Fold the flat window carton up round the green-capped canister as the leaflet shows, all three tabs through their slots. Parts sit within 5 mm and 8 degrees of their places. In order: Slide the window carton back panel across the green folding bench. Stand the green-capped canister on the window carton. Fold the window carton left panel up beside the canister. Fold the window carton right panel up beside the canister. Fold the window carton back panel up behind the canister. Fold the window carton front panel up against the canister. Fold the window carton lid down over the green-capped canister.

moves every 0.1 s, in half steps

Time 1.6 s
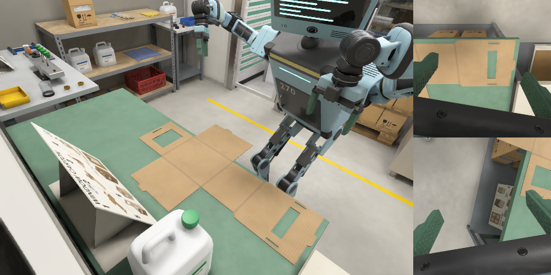C538 R498605551510590458468463413110e538582631 L592596398500600499555499416110e669545394

R463546463483548468500e463574487
R464548449485548465500e462574479
R467550437487546463500e456568470
R472550425489544459500e453562460
R477546412493540459500e448556447
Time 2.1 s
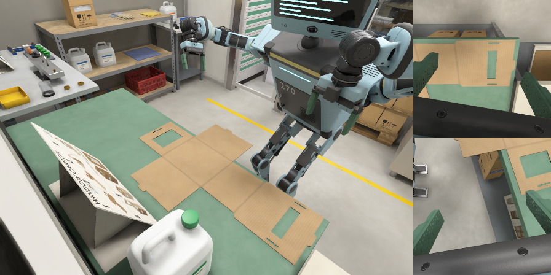C538 R489618535519579441424474441110e527601624 L592596398500600499555499416110e669545394

R484544402499538460500e445550437
R491540393504536458500e446540429
R498538385505534460500e447532421
R506532380511532463500e449518417
R515530377515530465500e450506409
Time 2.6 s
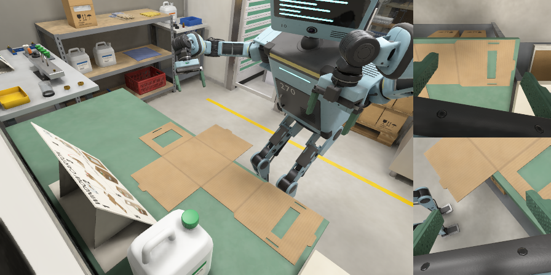C538 R488628505529574439406510468110e512611603 L592596398500600499555499416110e669545394

R521524377519528471500e456496408
R526522382522528476500e462486406
R530518386524528480500e468476407
R531518392525528486500e472468401
R530516402525528492500e480460406
